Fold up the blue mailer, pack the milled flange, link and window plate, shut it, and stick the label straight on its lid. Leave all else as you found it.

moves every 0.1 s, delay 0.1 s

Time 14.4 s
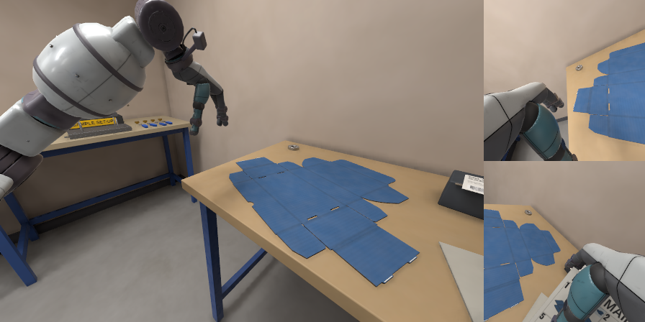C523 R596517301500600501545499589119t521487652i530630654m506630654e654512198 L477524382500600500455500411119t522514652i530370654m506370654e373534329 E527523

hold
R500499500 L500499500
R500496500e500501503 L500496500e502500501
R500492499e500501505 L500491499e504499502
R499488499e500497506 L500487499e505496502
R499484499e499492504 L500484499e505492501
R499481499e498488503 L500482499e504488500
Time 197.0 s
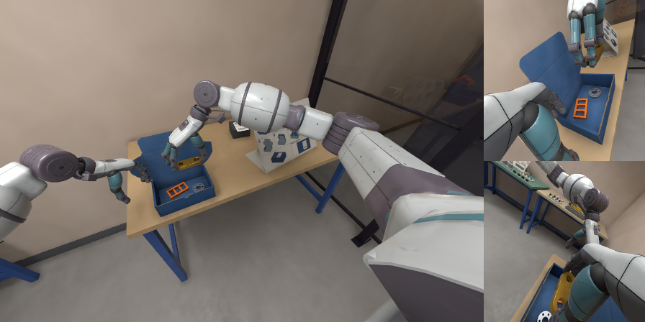C542 R449609372500600500411500455091t521505655i529616656m505617655e578571359 L400626354514599496478499403077t521491653i530394655m506392654e344580224 E475542

R475536483 L472497482495476494500t500497500i500505500m500505500
R476537483 L473498482496476494500t500498500i500503500m500505500
R482526488 L479498487497482495500t500502500i500501500m499500500
R492511494 L491499494t500494500i500506500m500503500
Lt500499500i500501500m500501500
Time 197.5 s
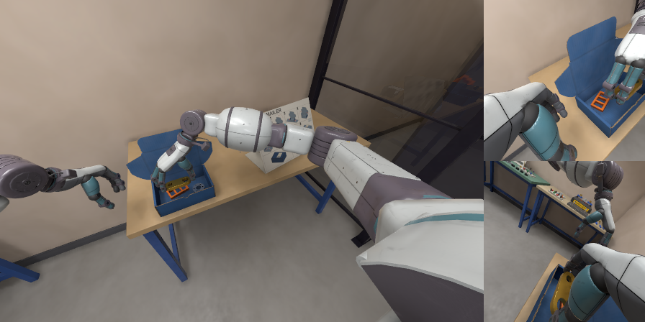C542 R436628364500600500411500455091t521505655i529616656m505617655e568581358 L386624345528596497520491402060t521483653i530403655m506402654e341576210 E475542

L502500500500500501500t500497500i500502500
Li500498500
R500499500
R497511502
R495531505
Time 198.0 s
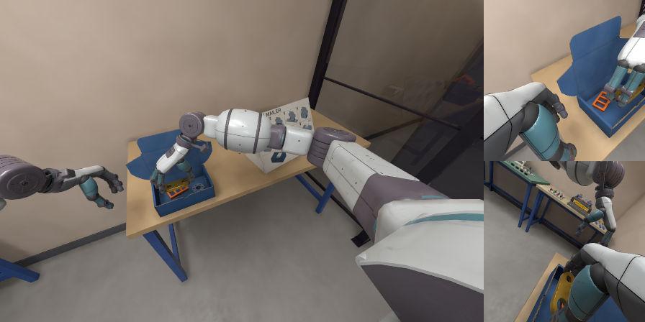C542 R436628364500600500411500455091t521505655i529616656m505617655e568581358 L386624345527596497520492402056t521480653i530405655m506404654e341576210 E475542

R495543506e493517495
R497541505501501500500e495515495
R499536502e497514494
R501535499e498515493
R501530499e498513495
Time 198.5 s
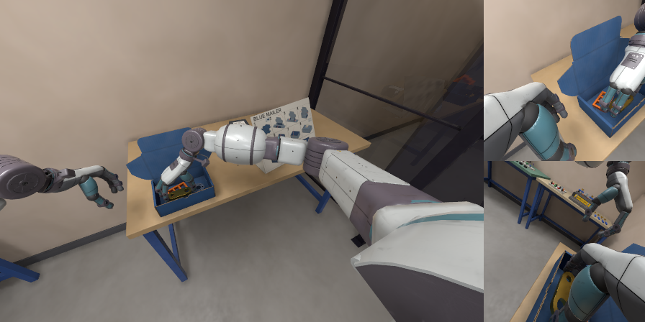C542 R434650366500600500410500456091t521505655i529616656m505617655e565591354 L386624345527596497520492402056t521480653i530404655m506404654e341576210 E475542

R500521500
R500512500
R500504500
hold
L500501500
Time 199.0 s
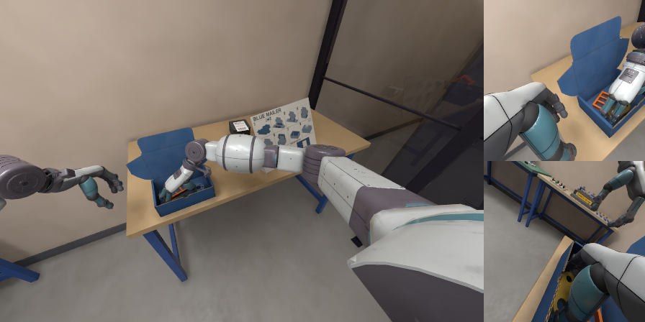C542 R434658366499600500410499456091t521505654i529616656m505616655e565594354 L386624345527596497520492402056t521480653i530404655m506404654e341576210 E475542

R500499500500500500500
hold
hold
hold
hold
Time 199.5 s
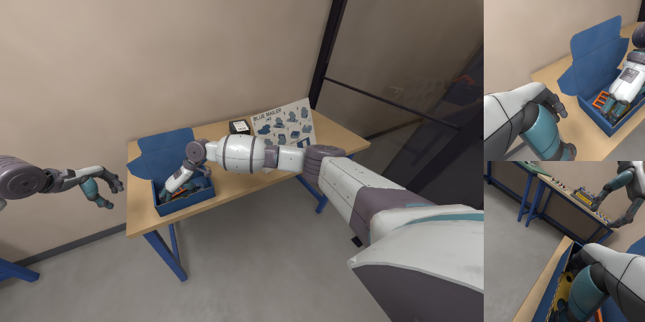C542 R434658366499600501410499456091t521505654i529615656m505617655e565594353 L386624345527596497520492402056t521480653i530404655m506404654e341576210 E475542

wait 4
R500500500t501520500i499488501m501492500
Rt500505500i500497500m500498500
Rt500499500i500501500m500501500
hold
Ri499501500m500501500
Rt500500501m500501500
